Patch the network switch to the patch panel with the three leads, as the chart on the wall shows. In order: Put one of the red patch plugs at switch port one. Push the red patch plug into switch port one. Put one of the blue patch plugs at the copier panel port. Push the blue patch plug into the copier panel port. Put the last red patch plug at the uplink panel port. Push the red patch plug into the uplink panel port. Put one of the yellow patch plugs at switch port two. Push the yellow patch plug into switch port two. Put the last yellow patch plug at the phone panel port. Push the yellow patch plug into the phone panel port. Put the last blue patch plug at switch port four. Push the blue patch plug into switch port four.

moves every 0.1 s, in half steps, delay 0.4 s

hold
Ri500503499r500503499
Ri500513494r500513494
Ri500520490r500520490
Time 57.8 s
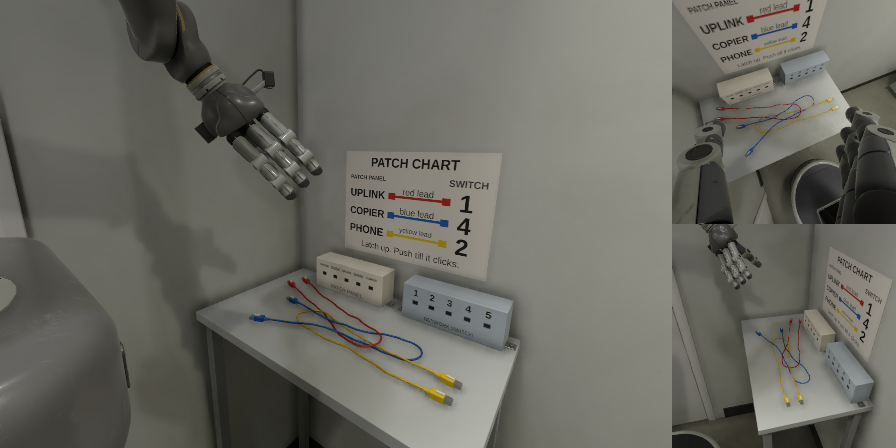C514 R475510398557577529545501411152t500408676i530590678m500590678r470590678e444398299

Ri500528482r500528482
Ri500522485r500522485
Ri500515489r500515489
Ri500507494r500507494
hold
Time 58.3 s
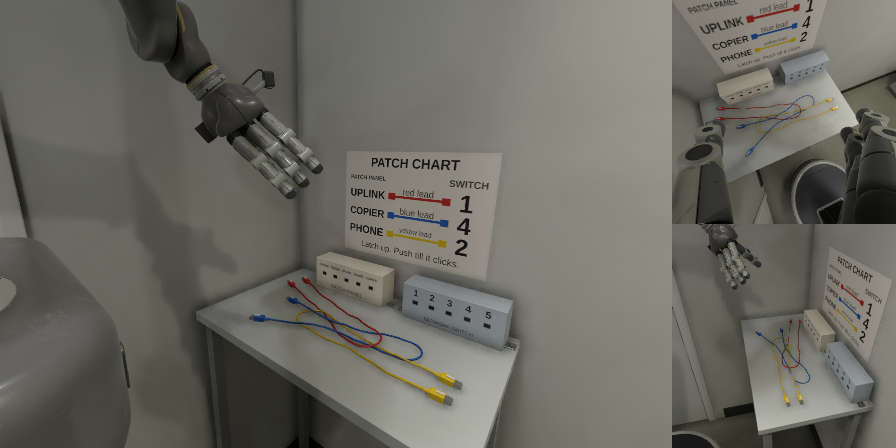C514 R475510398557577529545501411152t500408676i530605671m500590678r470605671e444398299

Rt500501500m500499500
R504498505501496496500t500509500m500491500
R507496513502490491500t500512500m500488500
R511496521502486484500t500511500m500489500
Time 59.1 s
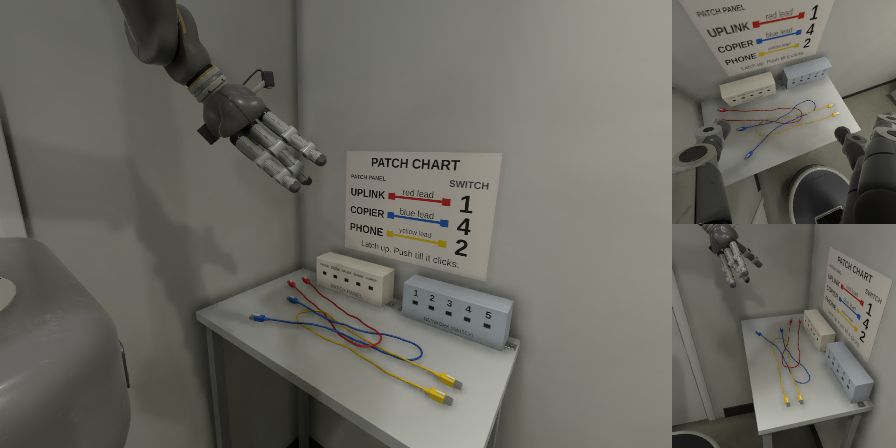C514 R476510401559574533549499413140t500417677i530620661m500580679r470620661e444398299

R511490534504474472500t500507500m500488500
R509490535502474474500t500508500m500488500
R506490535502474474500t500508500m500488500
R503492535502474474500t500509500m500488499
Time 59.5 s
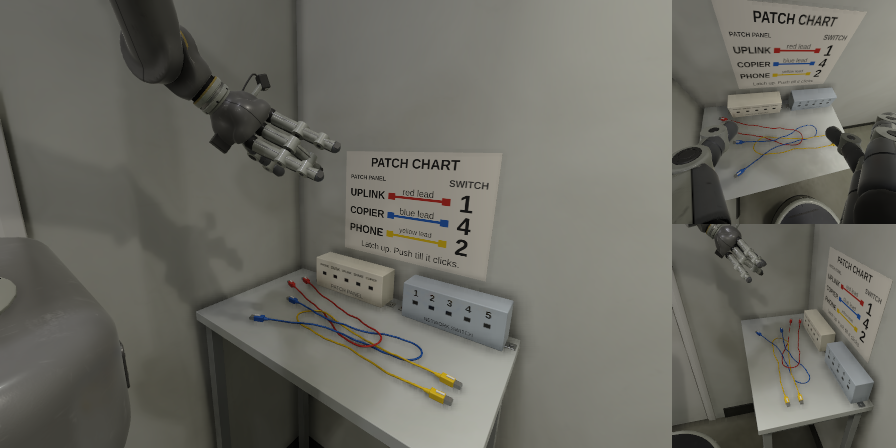C514 R479508409565561545563489423118t500426676i530620661m500567678r470620661e443400304

R501492534502474474500t500509500m500488494
R500492533501474476500t500509499m500488488
R498494532500474474500t500510500m500487484
R497496530500474474500t500510500m500489488
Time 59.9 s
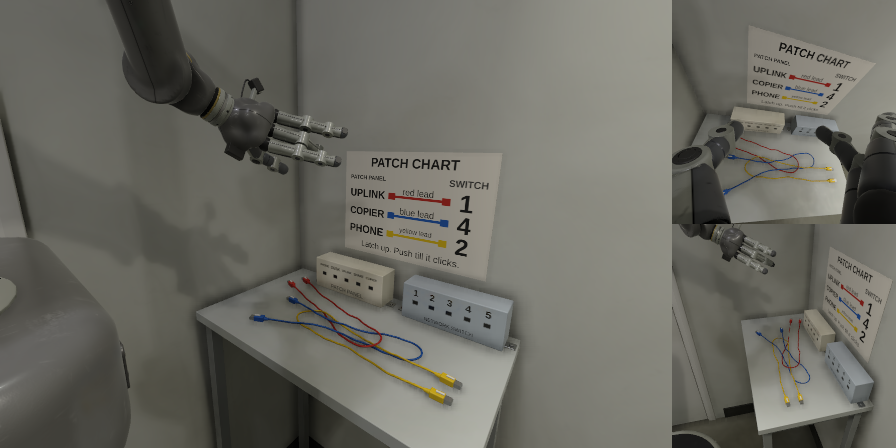C514 R481505417566547559573476436095t500433676i530620661m500553678r470620661e444401308

R495496532500474474500t500510499m500490493
R495496529500476474500t500511492m500490498
R493498528498476476500t500512487m500494499
R491500528497474475500t500512484m500495500
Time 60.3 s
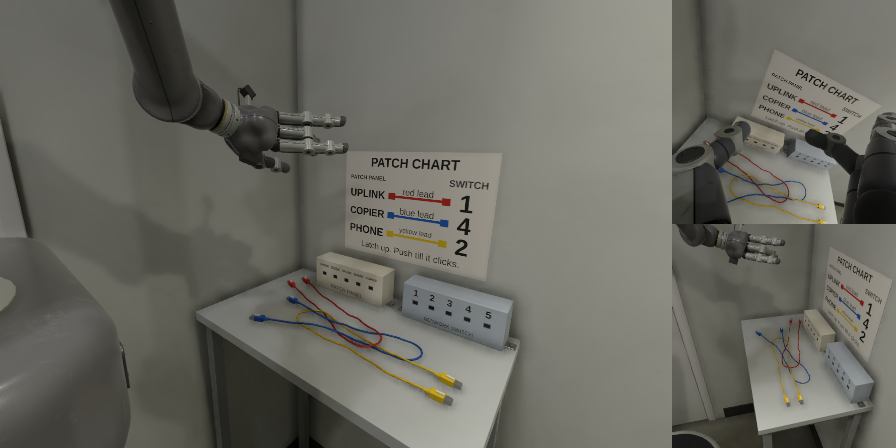C514 R480504425561535571578461452068t500444676i530620661m500535664r470620661e444403313

R489502527497474475500t500512488m500497500
R488502526497474475500t500509493
R489504524497474475500t500507498
R487504523497474475500t500506500m500499500
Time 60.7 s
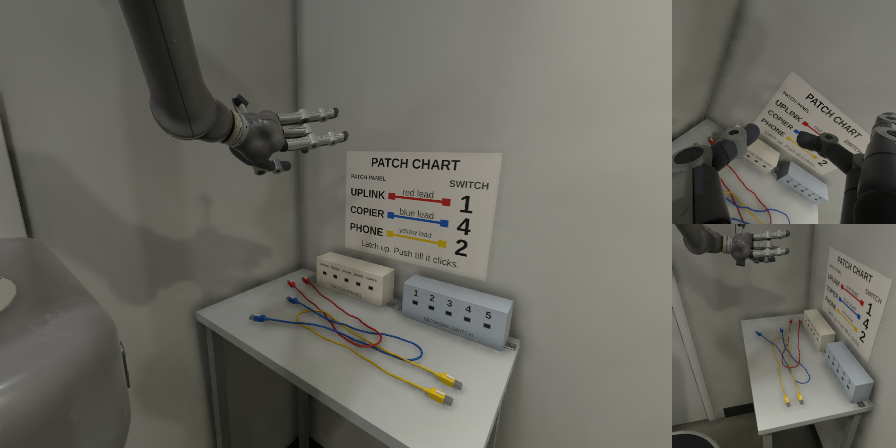C514 R479503432552525582577445468044t500458667i530620661m500526660r470620661e446405318

R486508522496476476500t500505501
R486508522494476475500t500503500m500499499
R487510520494474475500t500504499i500502498m500495498r500502498
R486512517494474475500t500500499i500504496m500499500r500504496
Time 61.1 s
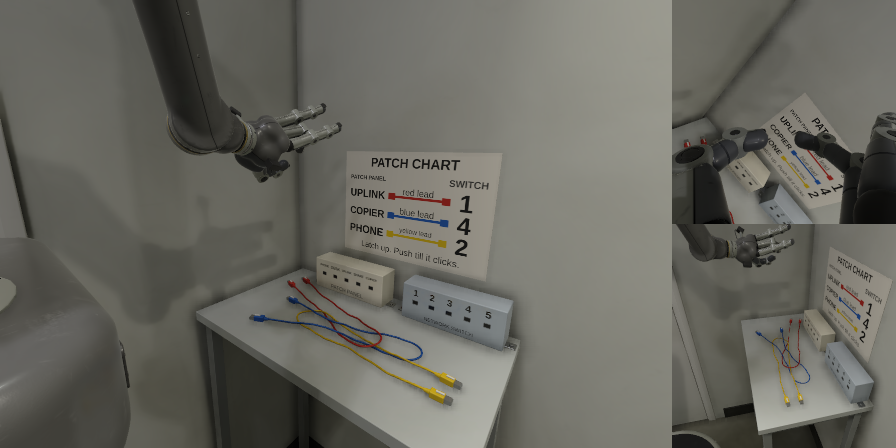C514 R476504438539518590569429484030t500469657i530620661m500523660r470620661e448407322

R484512518494476475500t500502499i500502498m500496499r500502498
R484514518494476475500t500502500i500503497m500503501r500503497
R486516515491476475500t500502501
R487518513491476475500i500503497m500503501r500503497
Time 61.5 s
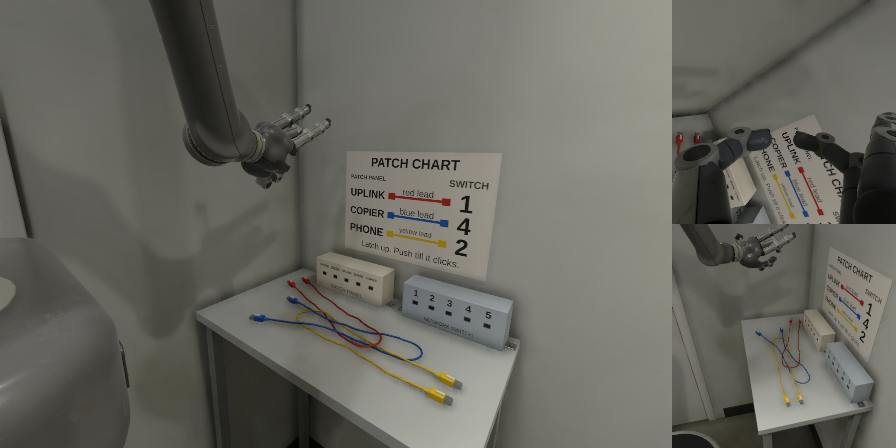C514 R472506443525516595555417500023t500473657i530620661m500520659r470620661e450410326

R486520512491476475500i500503497r500503497
R490514510494482482500i500503497r500503497
R496506505498492493500
Ri500505496r500505496
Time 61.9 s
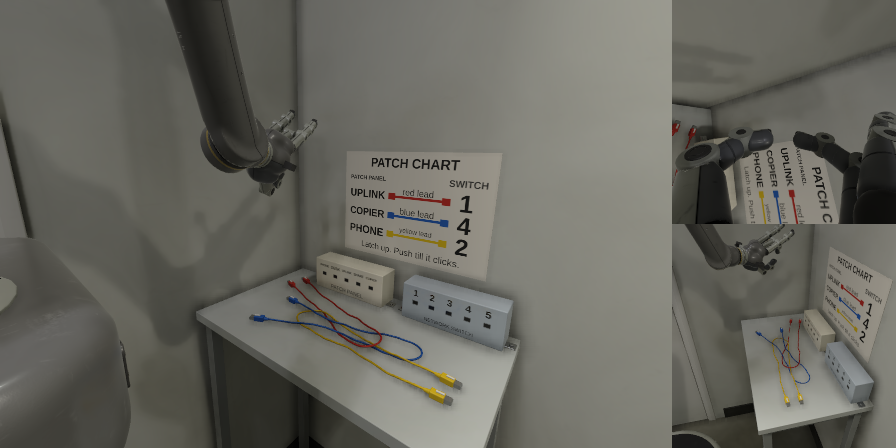C514 R468509447511518598536408513023t500475658i530618663m500522660r470618663e452412329

Ri500506495r500506495
hold
Ri500505496r500505496
R500502500500498497500i500505496r500505496
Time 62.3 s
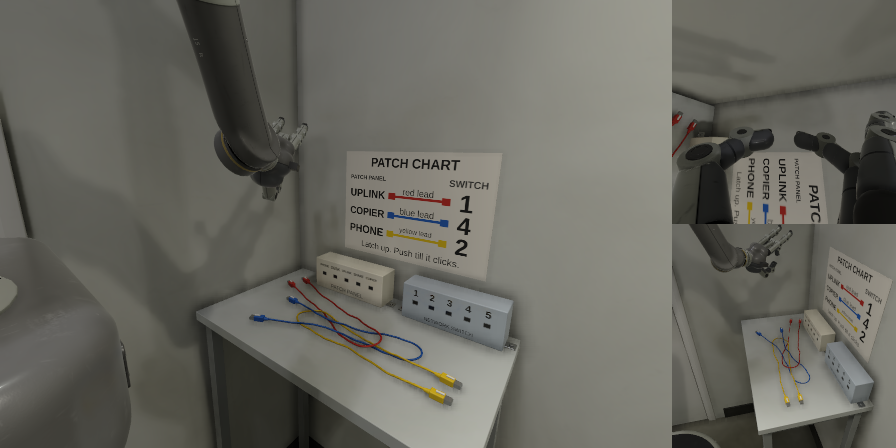C514 R466512448502520598524405519023t500475658i530615665m500522660r470615665e453413331

R495510504497490488500i500505496r500505496
R488518509492482478500i500504496r500504496
R487524510490478474500
R489526507491476473500i500503497r500503497
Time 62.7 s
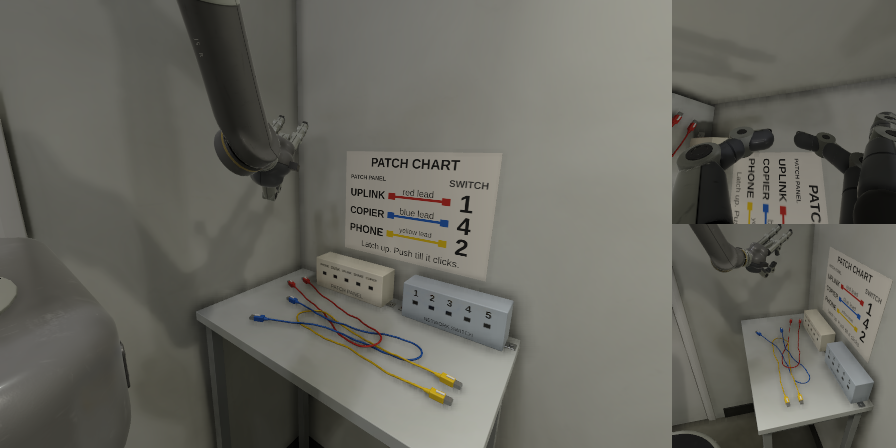C514 R466512448502520598524405519023t500475658i530619662m500522660r470619662e454413331

R491526505491476475500i500505496r500503497
R492526504491478475500
R492526504490478474500i500503497
R492526504490478474500r500503497
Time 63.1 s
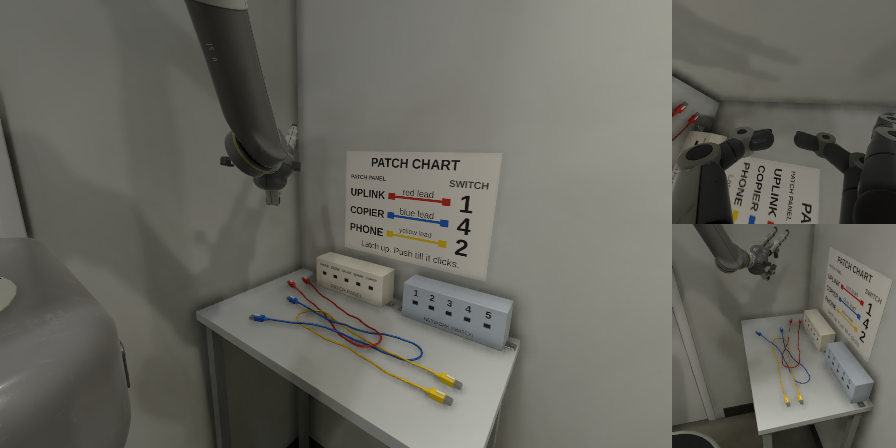C514 R463516450493526596504404527023t500475658i530621660m500522660r470621660e454414332

R495528504490478474500
R496530502490478474500r500503497
R497528500490478474500e490508513
R498528499488478473500r500503497
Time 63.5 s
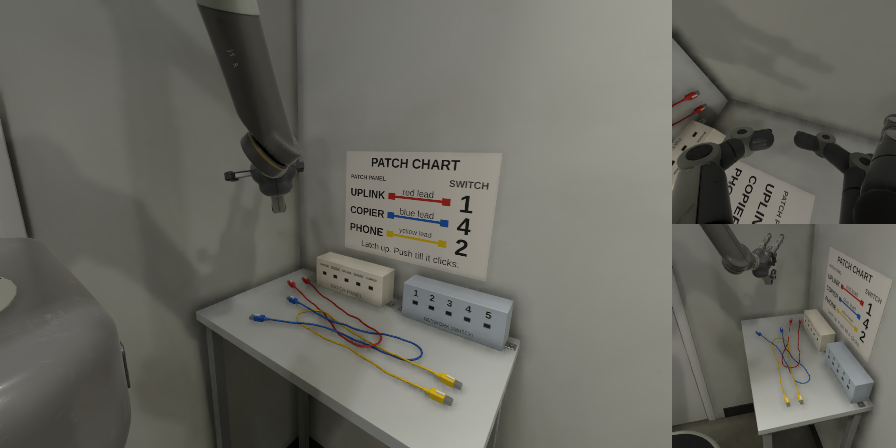C514 R461522451482535592480407532023t500475658i530625657m500522660r470620661e455416335

R500528500488478473500r500503497
R503530500490480474500r500506494
R504530498490480474500
R502530497490478474500
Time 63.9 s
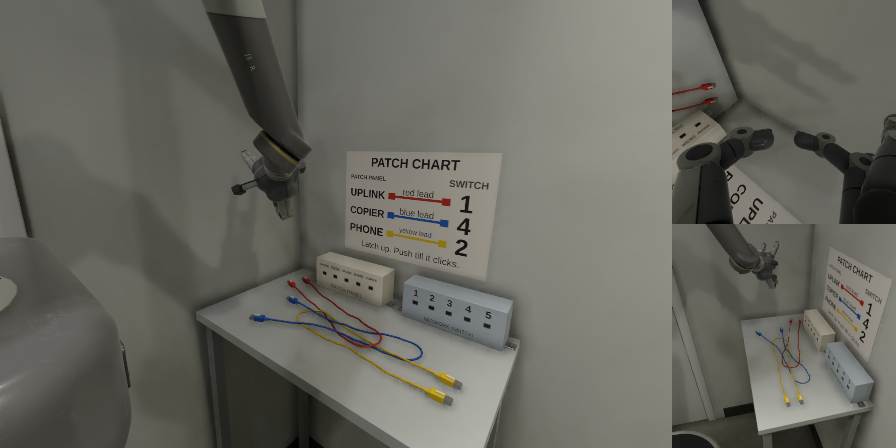C514 R460529451475546585456416533023t500475658i530625657m500522660r470619662e454418337

R505530496490480474500
R508528496490480474500
R509528495488478473500
R511528496488480473500
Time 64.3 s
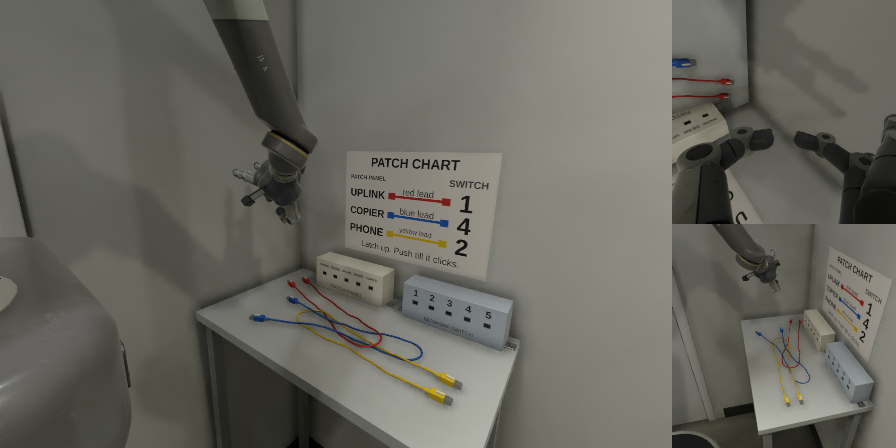C514 R460536451473558577434430529023t500475658i530625657m500522660r470619662e452420340

R511528496490480474500
R511528496490480474500
R514526495491480473500
R514524495489478471500
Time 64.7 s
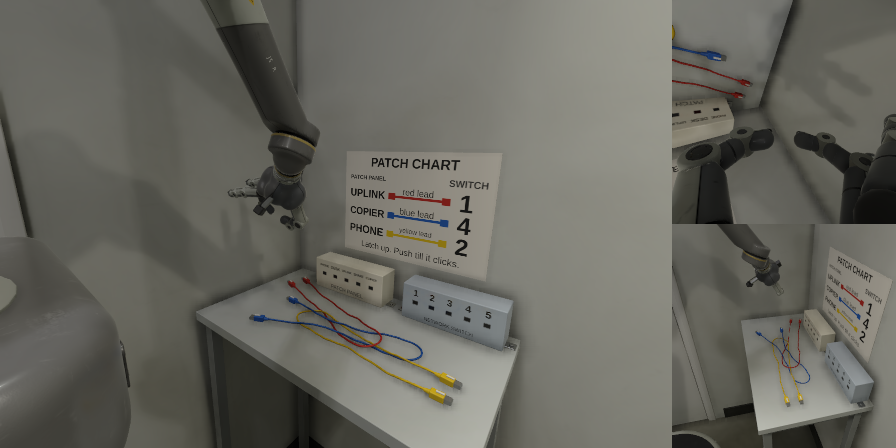C514 R462543450474569567417448521023t500476658i530625657m500522660r470619662e450423343

R516524495488478473500
R517524498490480474500
R518524496490480474500
R518520496490480474500
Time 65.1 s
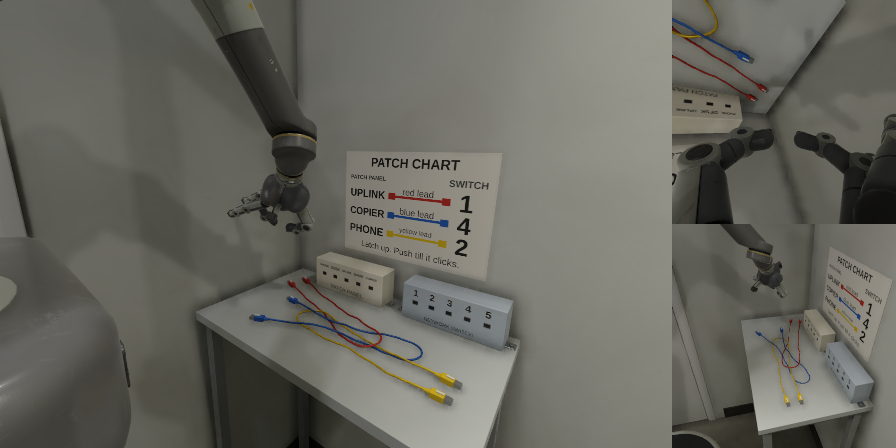C514 R465550449479579558406468510023t500476658i530625657m500522660r470619662e446426346

R514516495492484481500
R510510497495490486500
R506506499496496492500
hold
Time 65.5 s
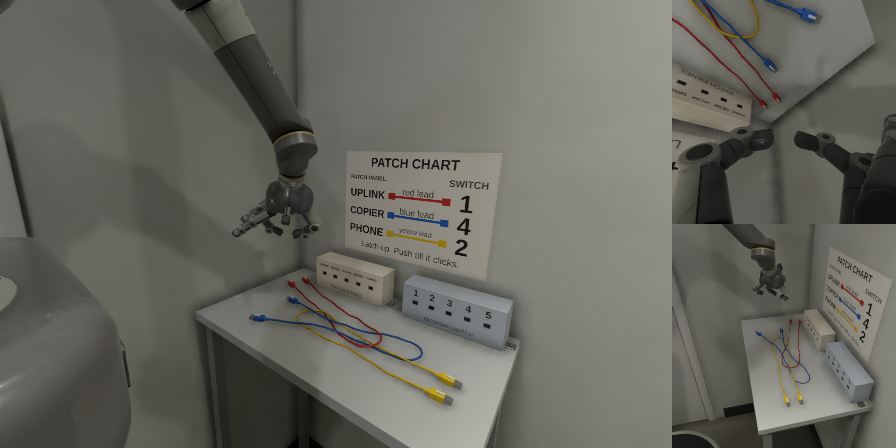C514 R469555448487587548401488495023t500476658i530625657m500522660r470619662e441430350

hold
hold
R502508504502508501500
R503520512502518501500
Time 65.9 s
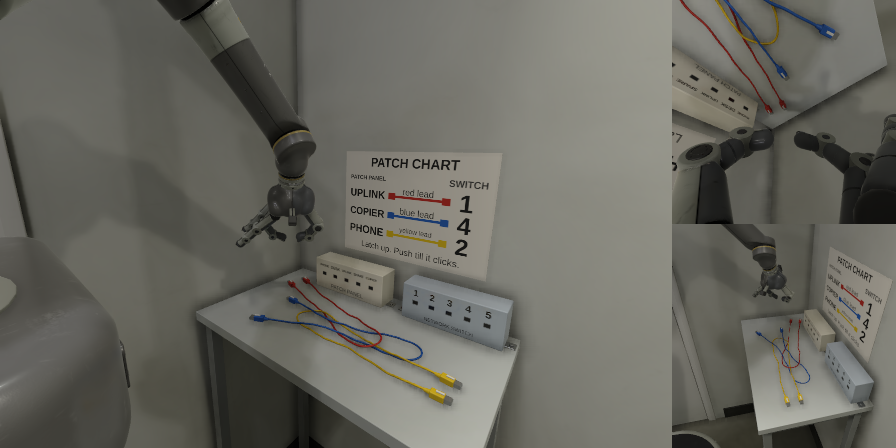C514 R471557447492589544401496488023t500476658i530625657m500522660r470619662e438432352

R504532521502528501500
R506540525500534503500
R506542525500536503500
R506540525502536501500
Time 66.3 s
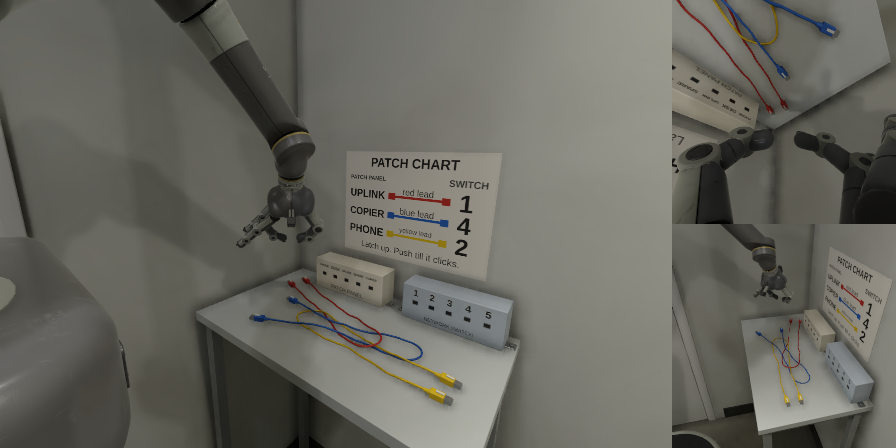C514 R472559448493589545400496493023t500476658i530625657m500522660r470619662e437433352

R508540526502536501500
R506542525502536501500
R508542526502536501500r500503497
R508542526502536501500
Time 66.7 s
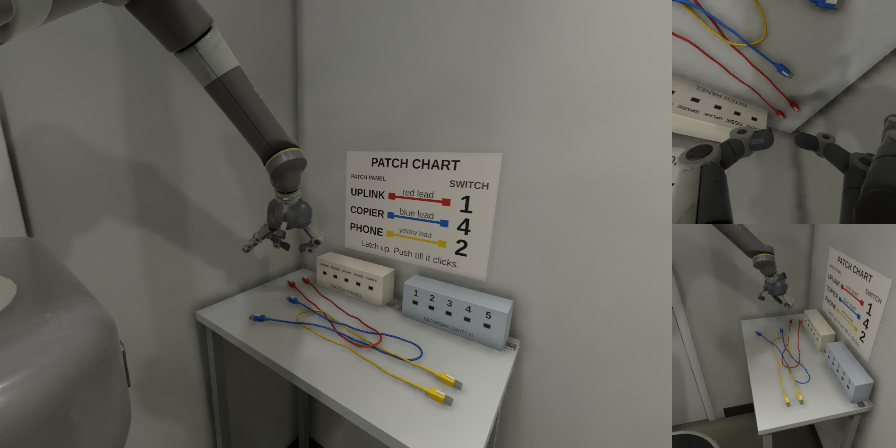C514 R473567454503589545402494519023t500476658i530625657m500522660r470619662e432441357

R506542525502536501500r500503497
R506542525502536501500r500503497
R508540526502536501500
R508540526502536501500r500505496
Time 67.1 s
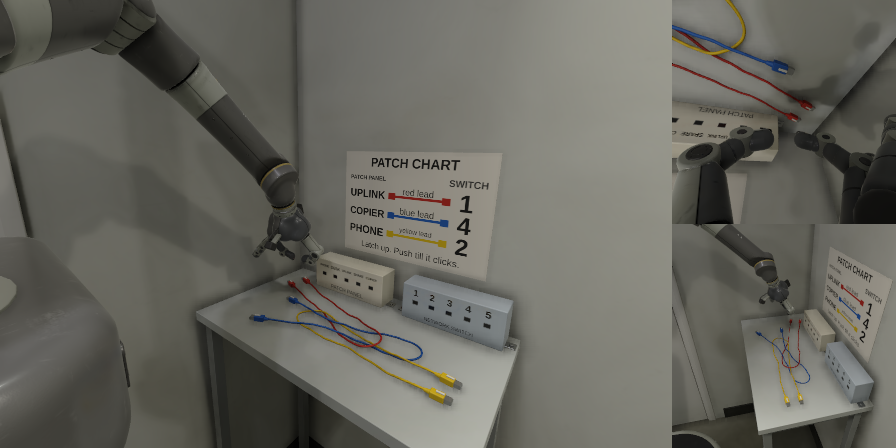C514 R475577460514589544411492545023t500476658i530625657m500522660r470618663e424453363

R506542525502534501500
R506540525502534501500
R505532519502528501500r500505496
R505524514502520501500r500504496
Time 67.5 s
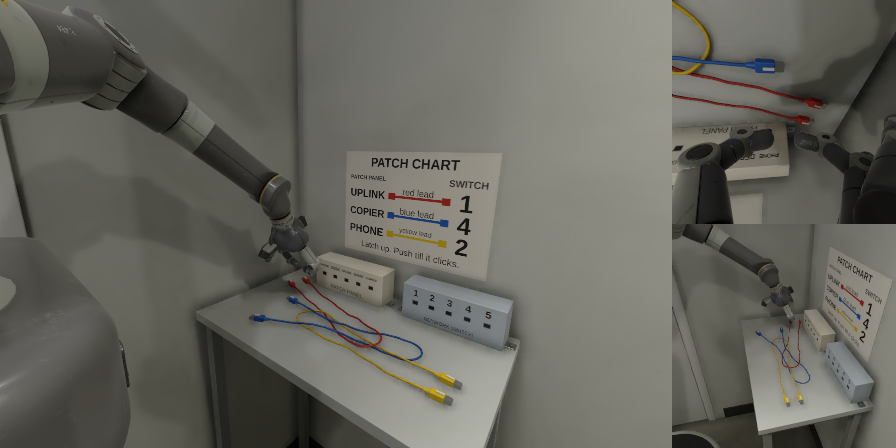C514 R477586465524589538428490568023t500476658i530625657m500522660r470616665e416471367

R502512507502510501500
R502502501r500504496
hold
hold
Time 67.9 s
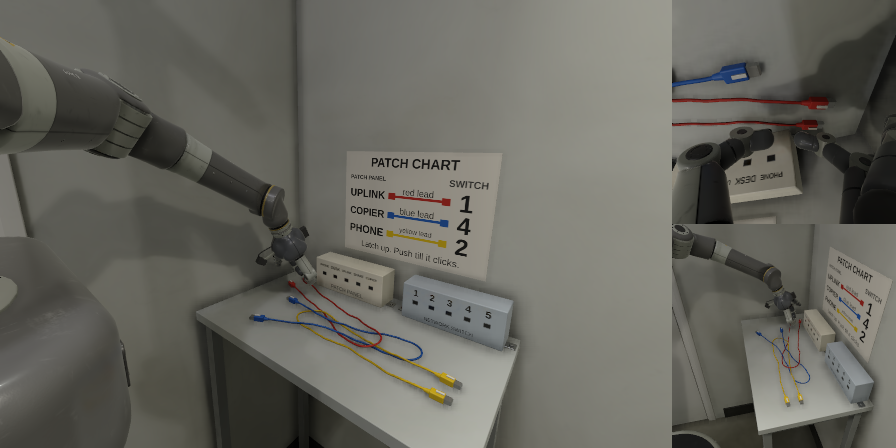C514 R478594470531589532445489583023t500476658i530625657m500522660r470621660e415488369

R500516500
R498532499
R496534495r500505496
R492526491
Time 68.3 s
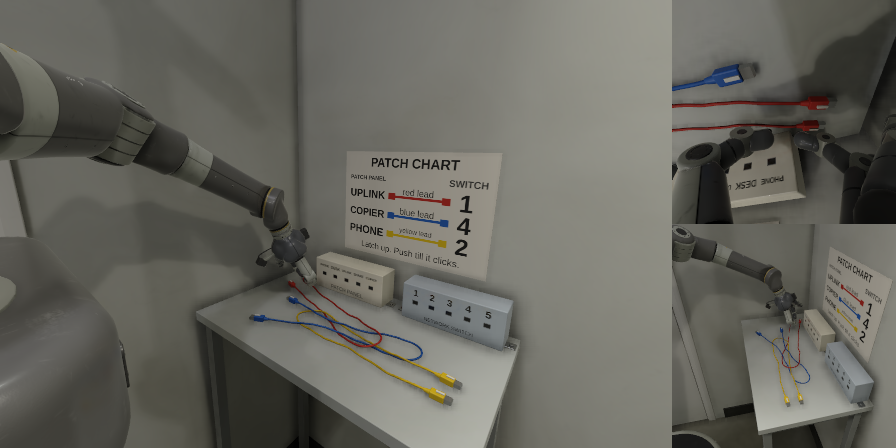C514 R478595471532589532448489585023t500476658i530625657m500522660r470621660e416491369

R483514479r500503497
R478504473
R475498470
R475500468
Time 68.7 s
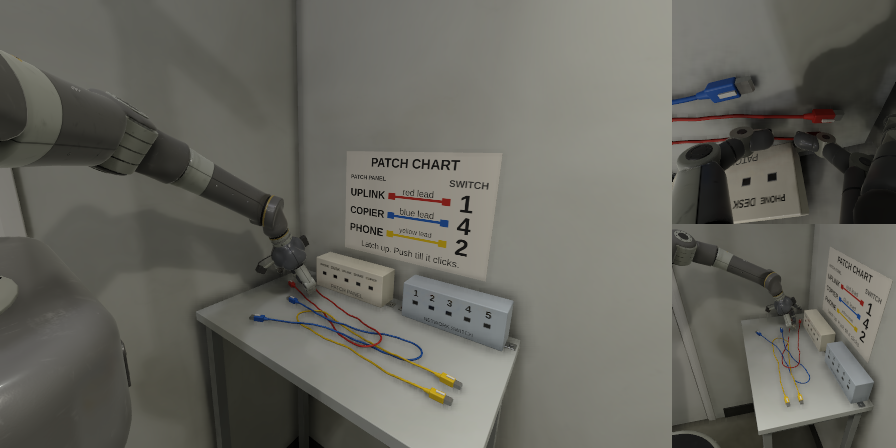C514 R477601470532589532448489585023t500476658i530625657m500522660r470623658e416494369

R476500469
R478500470
R475500470
R475500470
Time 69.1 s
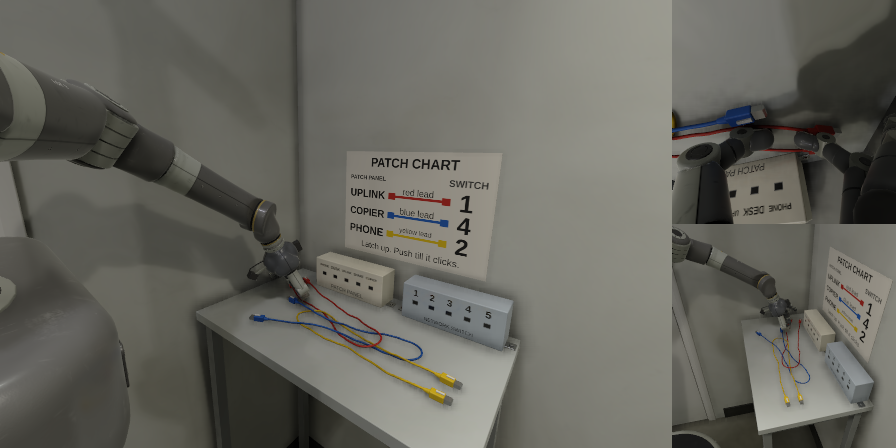C514 R472602464532589532448488584023t500476658i530625657m500522660r470625657e410492367

R478500470
R481500475
R489500484
R496500495
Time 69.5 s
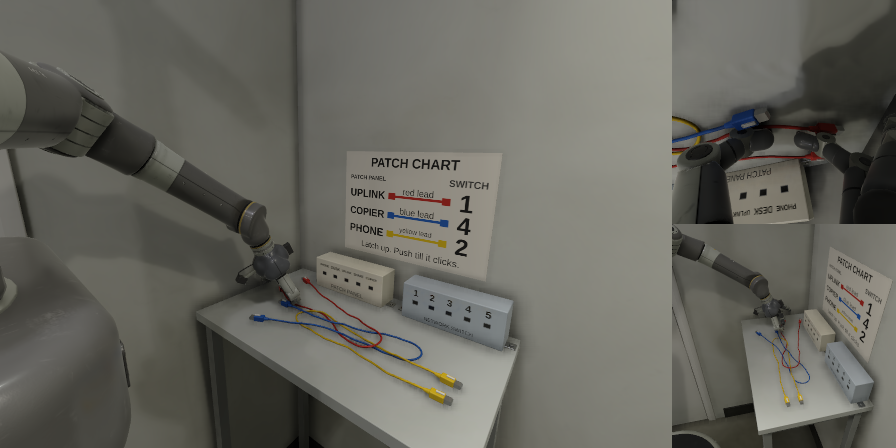C514 R467602457532589532448488584023t500476658i530625657m500522660r470625657e403488364

hold
hold
hold
hold
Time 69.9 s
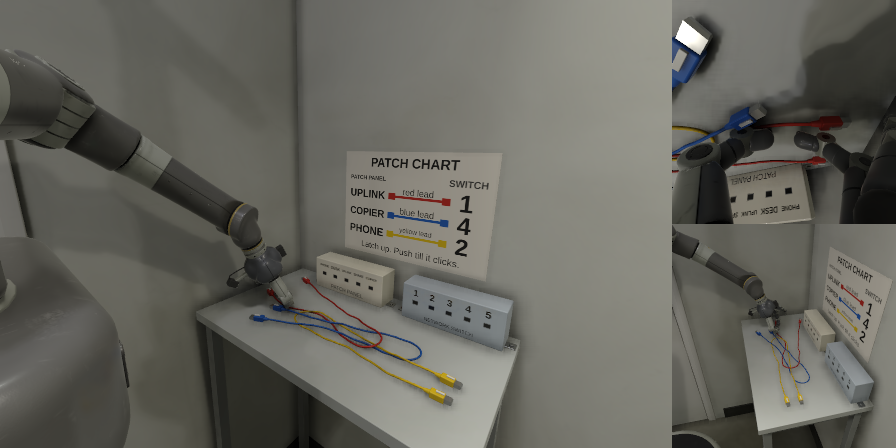C514 R464602453532589532448488584023t500476658i530625657m500522660r470625657e398485362

hold
hold
hold
R503490502
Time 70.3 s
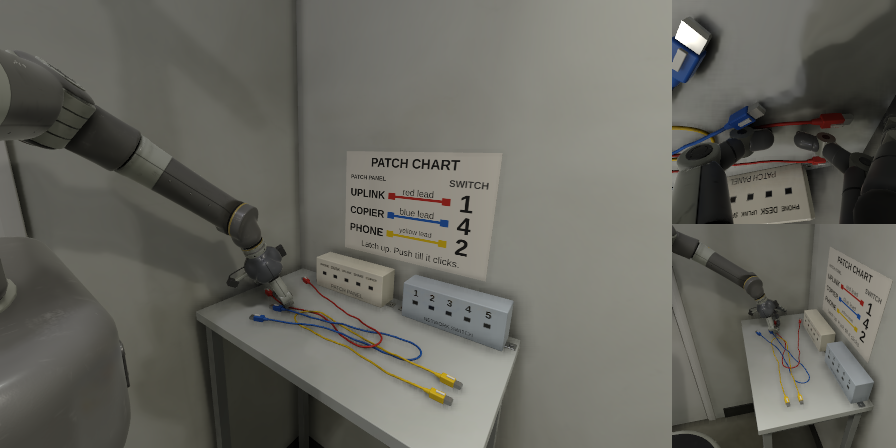C514 R464602453532589532448489584023t500476658i530625657m500522660r470625657e398485362

R505480506
R510468510
R516460518
R533470533500502500500
R549486548
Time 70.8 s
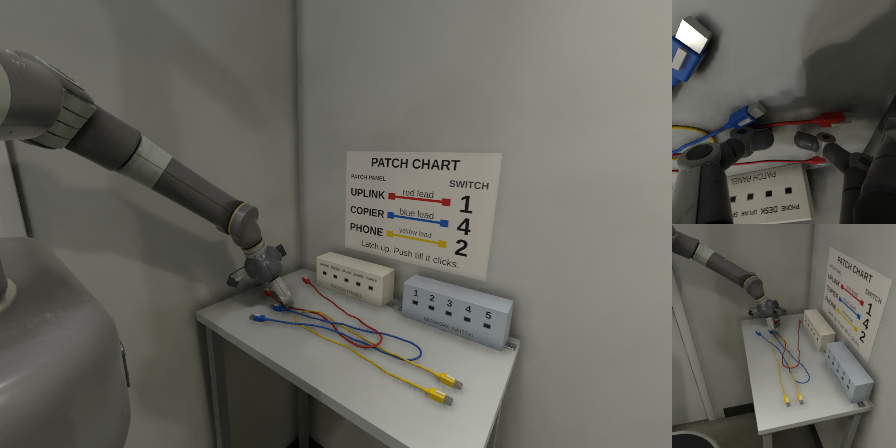C514 R464602453532589532448489584023t500476658i530625657m500522660r470625657e399484362

R555498556500502500500
R556502559500504500500
R555502556
R554502555
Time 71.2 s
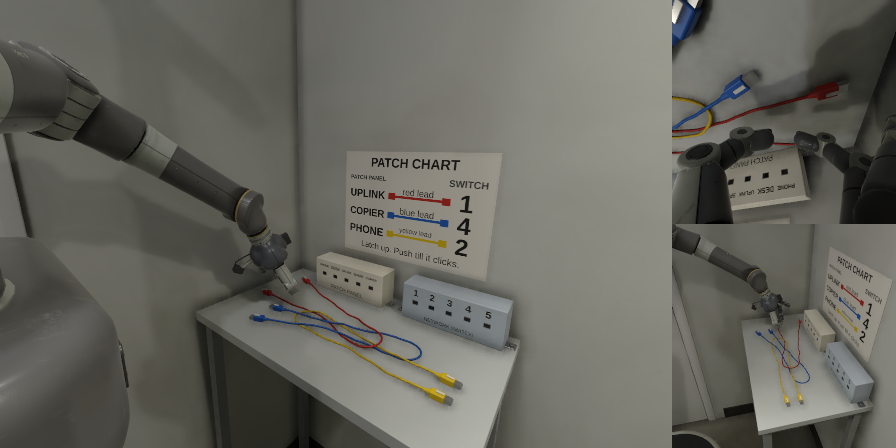C514 R468594458532589532448489585023t500476658i530625657m500522660r470625656e402483363

R544502544503502500500
R529502531
R513500515
hold
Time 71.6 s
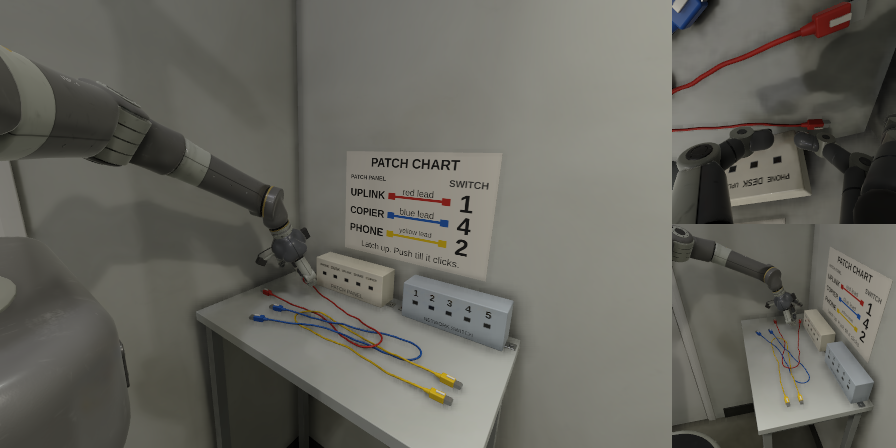C514 R480594470533589530450490586023t500476658i530625657m500522660r470625656e416492369

hold
hold
R500516503
R499532502
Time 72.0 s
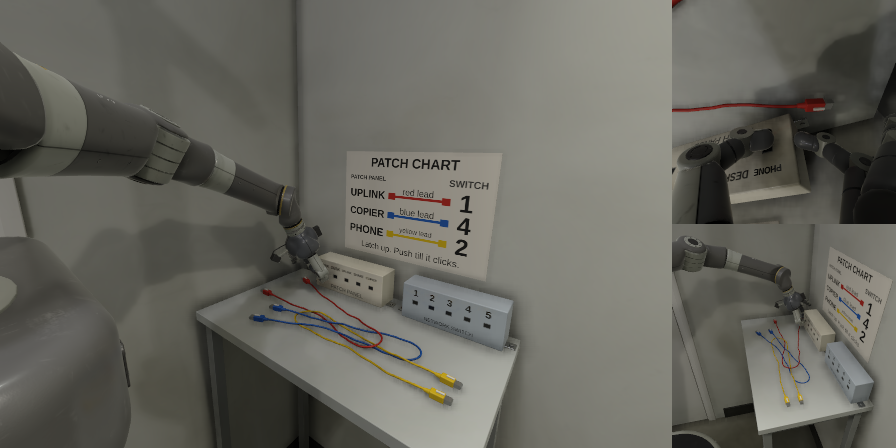C514 R487595478534589530451489587023t500476658i530625657m500523660r470625656e428499372

R498536496500498503500
R492526491
R485514481500498500500
R478506473501496498500
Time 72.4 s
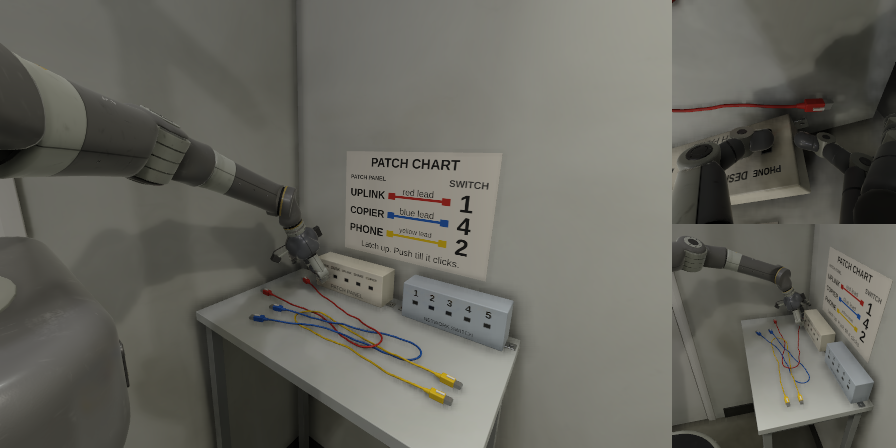C514 R487596478534589531451489586024t500476658i530625657m500523660r470625656e428500372

R475500468500496500500e455466493
R475500468500496500500e462464493
R476500469498496499500
R476500469498496499500
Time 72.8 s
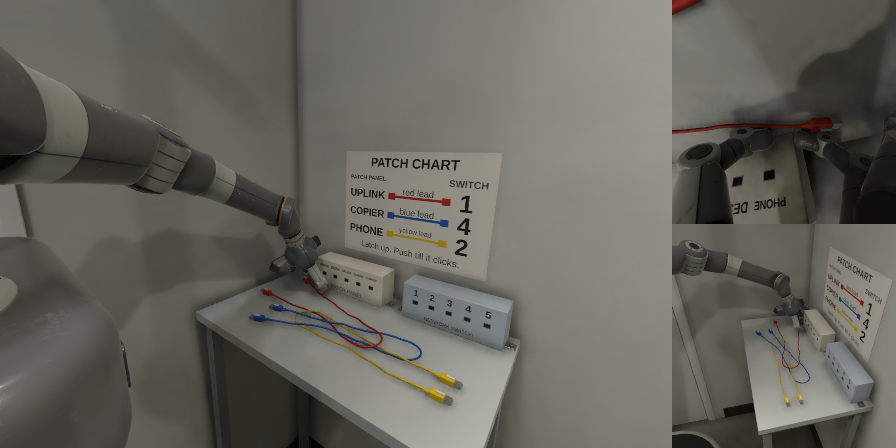C514 R486602476532589531450488586024t500476658i530625657m500523660r470625656e426502371

R478498470499496502500
R481500472499496502500
R489500484
hold
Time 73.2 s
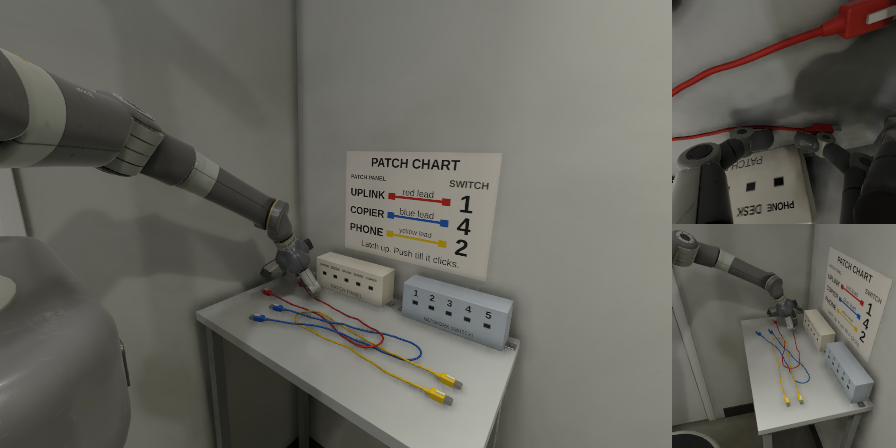C514 R480603469532589533447488584024t500476658i530625657m500523660r470625656e417494369

hold
hold
hold
hold
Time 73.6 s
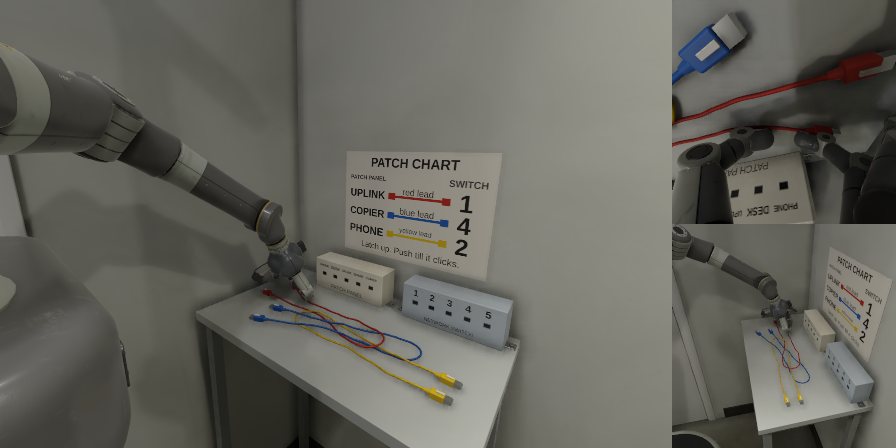C514 R476602463530589533445488582024t500476658i530625657m500523660r470625656e412489368

hold
R503490502
R504476505
R504464505500496500500
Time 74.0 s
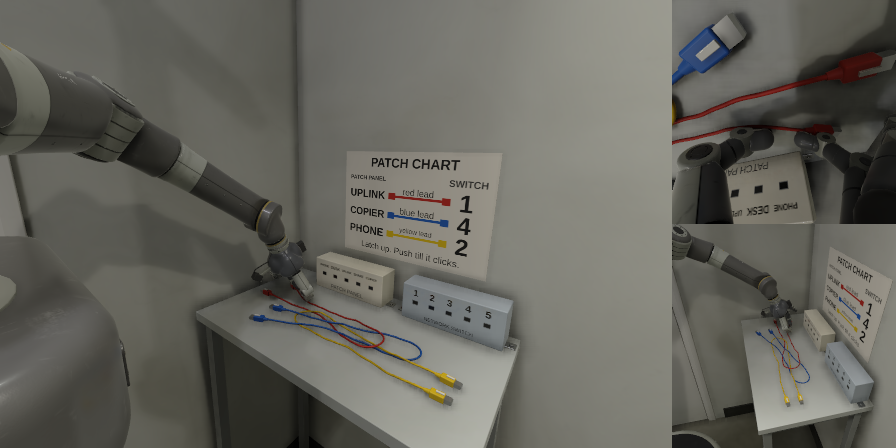C514 R476602463530589533445488583024t500476658i530625657m500523660r470625656e412489368

R502458501500490500500
R498468499500480497500
R498482499500470497500
R498490499500466497500
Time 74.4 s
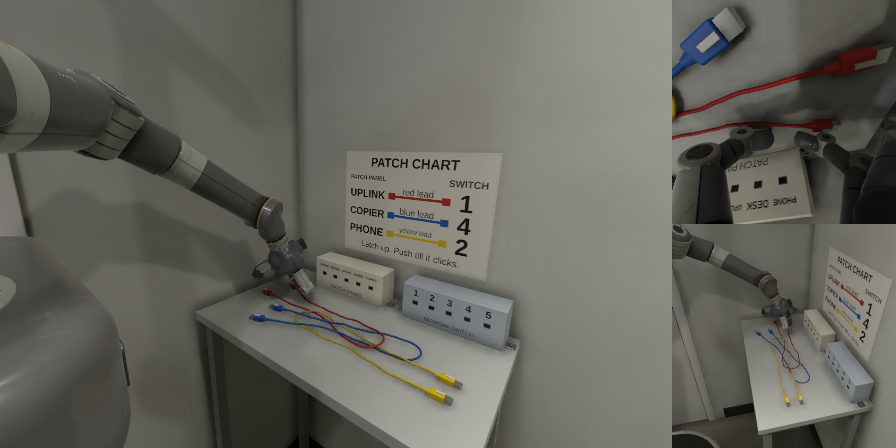C514 R476600464530589533445488583024t500476658i530625657m500523660r470625656e412488368

R498492499501464498500
R497494498501464498500
R496494499500466497500
R494496501500464497500
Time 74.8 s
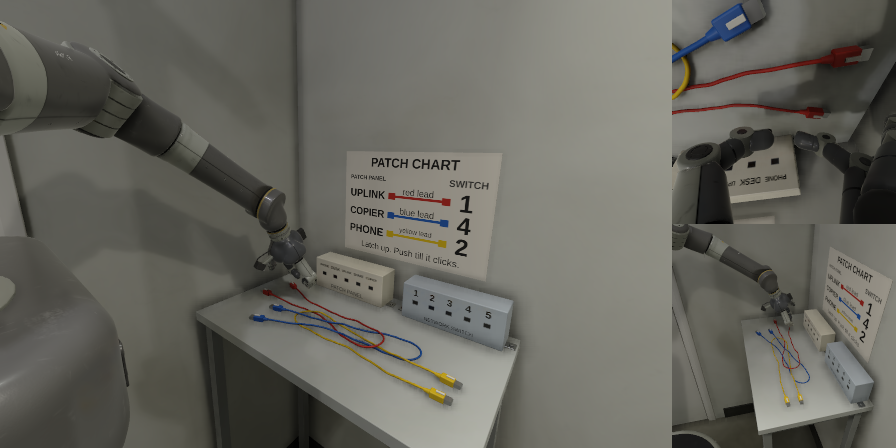C514 R476593464526589537433489573024t500476658i530625657m500523660r470625656e414479368

R494498501498464499500
R496496502500464500500e557474501
R495498504501464498500
R496500505501464498500
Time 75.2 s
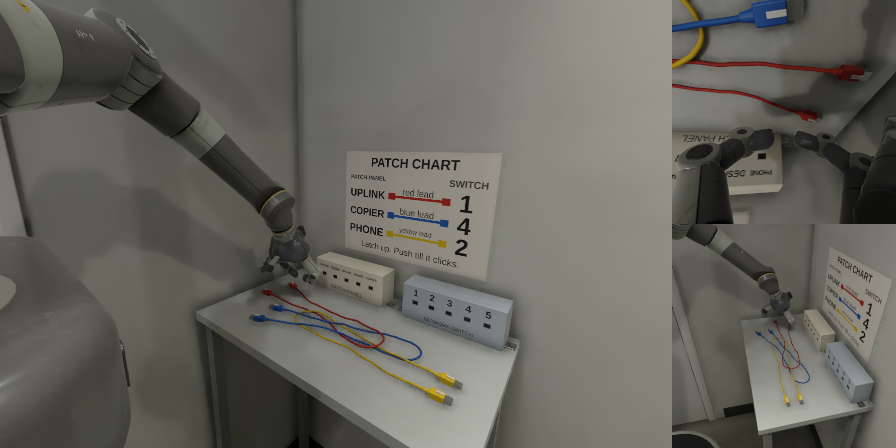C514 R475592464517588544415491552024t500476658i530625657m500523660r470625656e422470368

R494502508501464498500
R493504512501466498500
R492506514498464499500
R492508517498464499500
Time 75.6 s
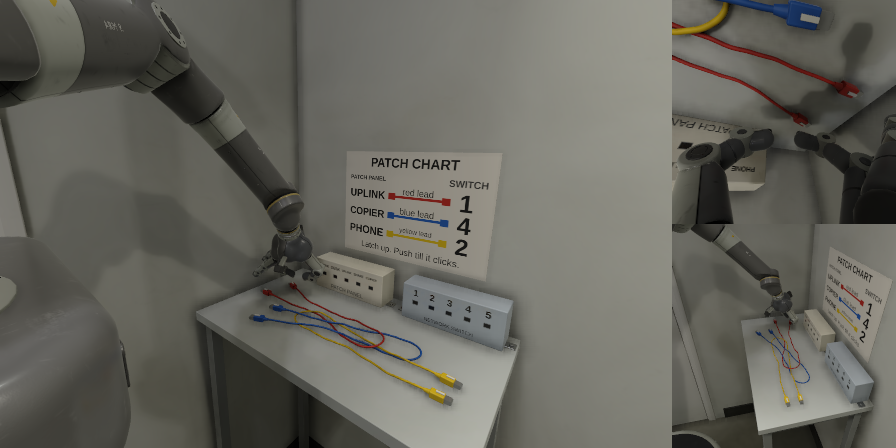C514 R474591465507588547404493527024t500476658i530625657m500523660r470625656e433464368

R490508520501466498500
R491508518501472498500
R495504514500482500500
R498502506500492500500
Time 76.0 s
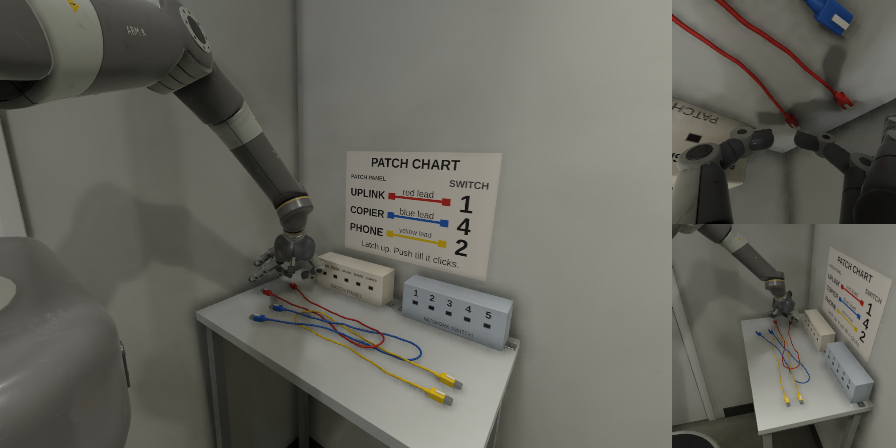C514 R472592467495588547400495499024t500476658i530625657m500523660r470625656e441466369

hold
hold
hold
R499508502500492500500
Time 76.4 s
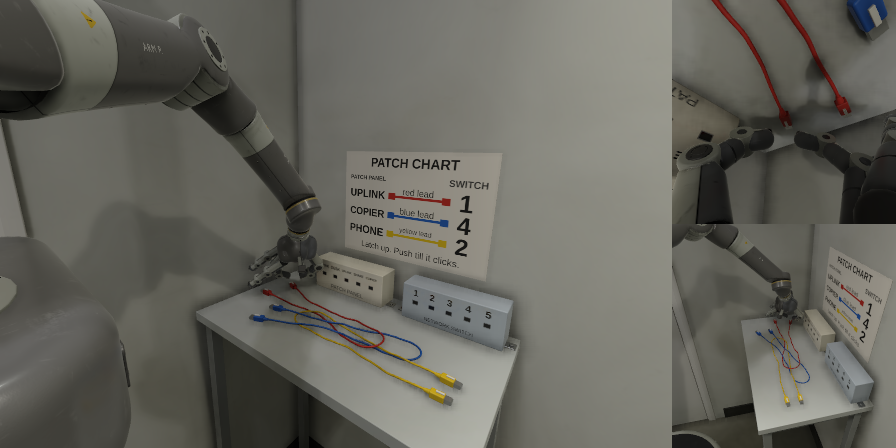C514 R470594471486588545403496478024t500476658i530625657m500523660r470625656e446471371

R497518500500486500500
R496522499500486500500
R496524499502488501500
R498522499
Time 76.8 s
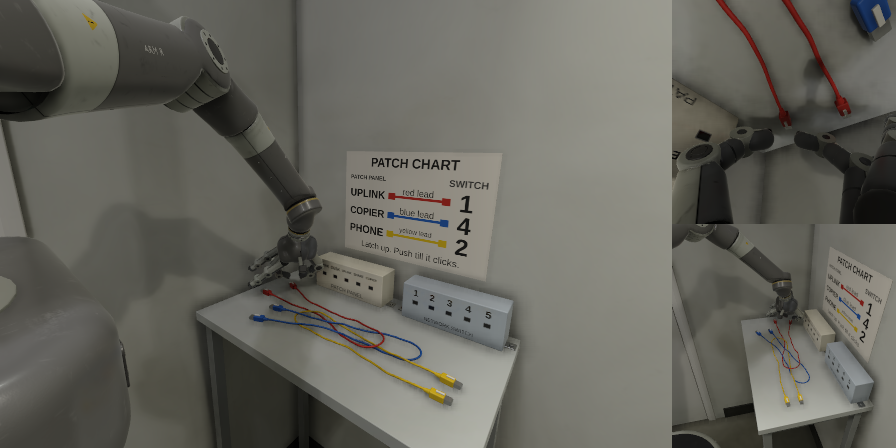C514 R469594471486588545403496476024t500476658i530625657m500523660r470625656e446471371

R501522498500498500500
R500512500
hold
hold
